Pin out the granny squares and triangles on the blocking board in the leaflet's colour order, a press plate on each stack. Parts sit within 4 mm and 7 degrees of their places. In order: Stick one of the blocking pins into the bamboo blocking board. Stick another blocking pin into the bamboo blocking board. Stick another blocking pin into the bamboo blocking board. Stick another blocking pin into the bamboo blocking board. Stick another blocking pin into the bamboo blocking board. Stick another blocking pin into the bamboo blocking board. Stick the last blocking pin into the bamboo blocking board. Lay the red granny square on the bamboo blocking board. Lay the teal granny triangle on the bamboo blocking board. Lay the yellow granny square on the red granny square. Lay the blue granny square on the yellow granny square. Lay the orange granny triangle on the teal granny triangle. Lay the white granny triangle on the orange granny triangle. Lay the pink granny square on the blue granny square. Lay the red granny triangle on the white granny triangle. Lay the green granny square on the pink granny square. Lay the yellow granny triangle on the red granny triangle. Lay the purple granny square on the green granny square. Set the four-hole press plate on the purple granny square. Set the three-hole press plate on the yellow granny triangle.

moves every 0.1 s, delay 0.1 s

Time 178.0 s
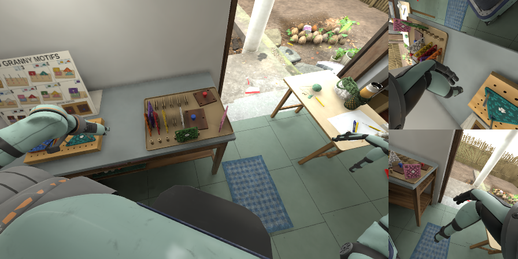C558 R611611293458591500501500600081t513490603i518589604m503590605e592614226 L405626325452575546412457478014t513474605i518447605m504447605e370572240 E520554

L554511500515505488500
L553512501516505488500
L551513503516505488500
L548514505516505489500
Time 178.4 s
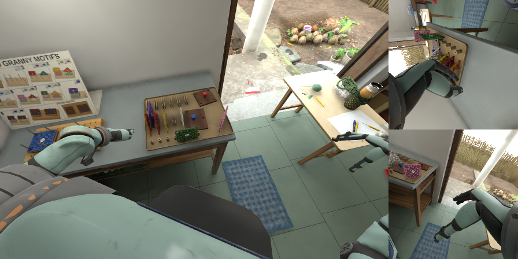C558 R611611293458591500501500600081t513490603i518589604m503590605e592614226 L428632326468569565405478477014t513474605i518447605m504447605e382592233 E520554

L538514507515505489500
L527514510513504490500
L514512512509503494500
L504509511505502497500
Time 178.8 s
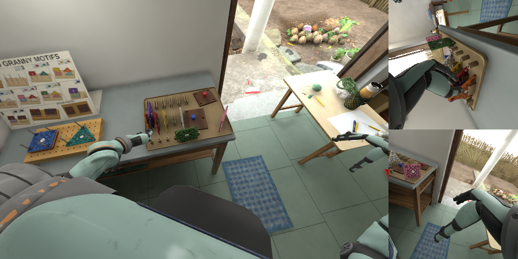C558 R611611293457591500501500600081t513490603i518589604m503590605e592614226 L443638331482558580402497480014t513474605i518447605m504447605e390602232 E520554

L500505507502501498500
L500501502501500499500
hold
hold
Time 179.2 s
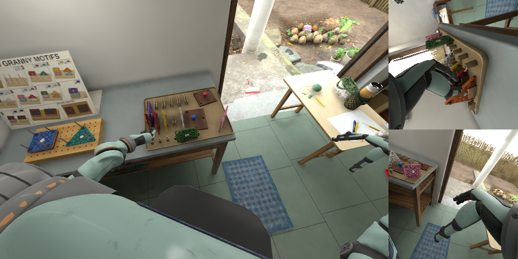C558 R611611292458591500501500600081t513490603i518589604m503590605e592614226 L444640333483555582402499480014t513474605i518447605m504447605e390602233 E520554

hold
hold
L499502505
L498506511500499499500
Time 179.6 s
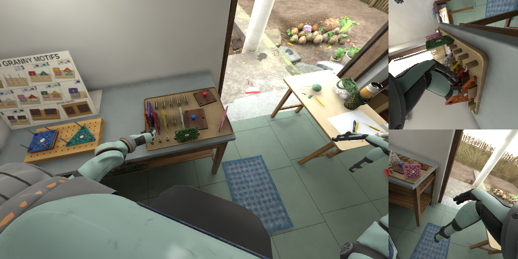C558 R611611293457591500501500600081t513490603i518589604m503590605e592614226 L443640334484555582402500481014t513474605i518447605m504447605e390602234 E520554

L498507512
L498506510
L498504507
L499502505
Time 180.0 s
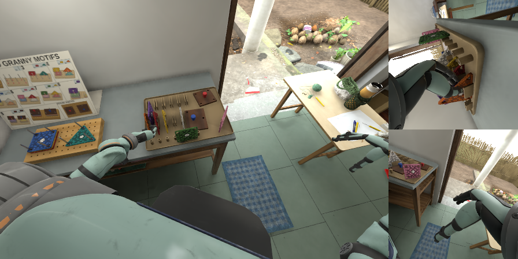C558 R611611292457591500501500600081t513490603i518589604m503590605e592614226 L443644339483556581402500480014t513474605i518447605m504447605e391604238 E520554

L499500502
hold
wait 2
Lt500494500i500505500m500505500
hold
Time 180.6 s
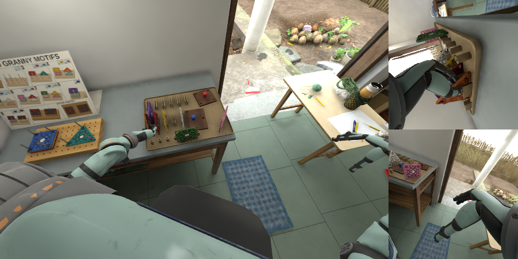C558 R611611293457591500501500600081t513490603i518589604m503590605e592614226 L443644340483556581402500480014t513474605i518447605m504447605e390604239 E520554

Lt500494500i500505500m500505500
Lt500495500i500505500m500505500
Lt500499500i500505500m500505500
Lt500498499i500504500m500501500
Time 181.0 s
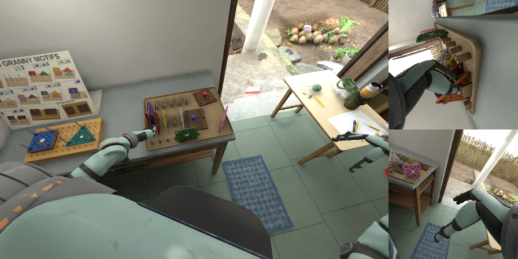C558 R611611293457591500501500600081t513490603i518589604m503590605e592614226 L443644340483556581402500480004t513469605i518453606m504453606e390604239 E520554

Lt500493498i500503499m500501499
Lt501488496i499504497m500501498
L500495499
L500487499i499506498m500504499
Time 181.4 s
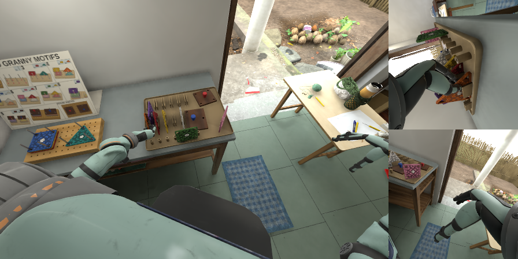C558 R611611293457591500501500600081t513490603i518589604m503590605e592614226 L443644340483556581402500480002t513468605i518454605m504453605e390604239 E520554

L499477499499499500500i500506498m500504499e499499498
L499467499497498501500
L495462500491496502500
L486462501483493504500
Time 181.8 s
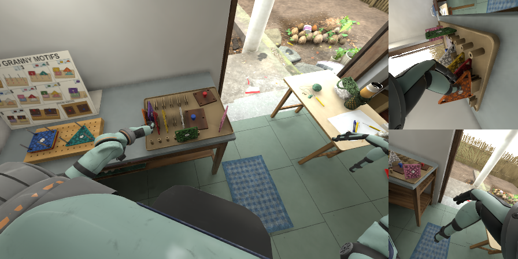C558 R611611292457591500501500600081t513490603i518589604m503590605e592614226 L442635339482558580402499478002t513468605i518454606m503453606e389603239 E520554

L477465500477491506500
L471470499475489507500
L467475499475487509500
L464478499475486510500
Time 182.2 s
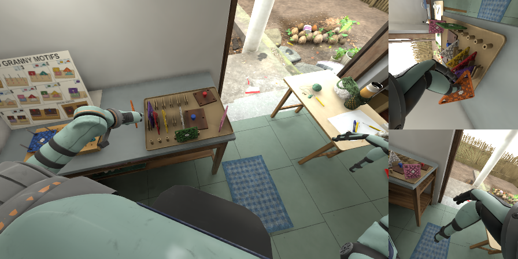C558 R611611292458591500501500600081t513490603i518589604m503590605e592614225 L431620338465579551408480468002t513468605i518454605m503453606e376586259 E520554

L463481499476485510500
L462484499477485510500e489448531
L461487499477485511500e495451529
L461490499477484512500
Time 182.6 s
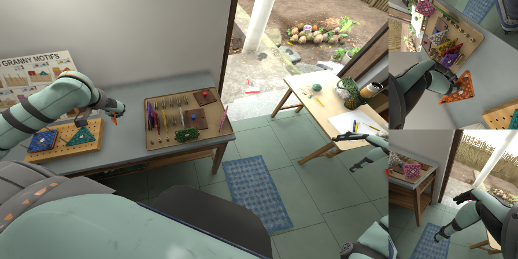C558 R611611292458591500501500600081t513490603i518589604m503590605e592614225 L414613337445583511421453461002t513468605i518454605m503453606e371564272 E520554

L461494499478484514500
L461496498479484515500
Re500500500 L460498498480484515500e510482525
Re500500500 L461501498481484516500m500505498e510502523
